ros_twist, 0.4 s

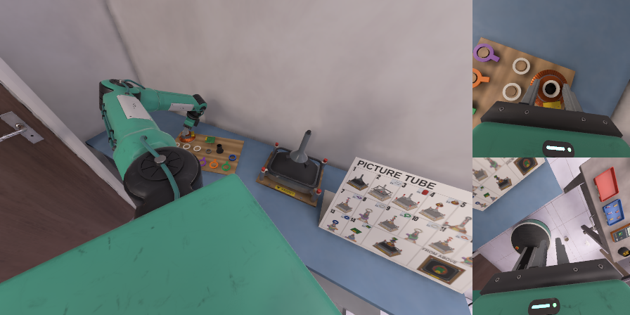R 454 -290 339, 1 0 -100, 17 -99 1, 18. L 223 875 64, -43 29 -85, 56 83 0, 48. Base. Head 59 47. Camera 94 70 644, 35 58 -73, 86 -52 0

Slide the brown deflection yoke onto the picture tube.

right_twist: {linear: {x: 0.000, y: 0.000, z: 0.000}, angular: {x: 0.00, y: 0.00, z: 0.00}}
right_gripper: {position: 0.018}
left_twist: {linear: {x: 0.001, y: 0.000, z: -0.004}, angular: {x: 0.00, y: 0.00, z: 0.00}}
left_gripper: {position: 0.048}
cmd_vel: {linear: {x: 0.000, y: 0.000}, angular: {z: 0.000}}
head: {pan: 0.00, tilt: 0.00}
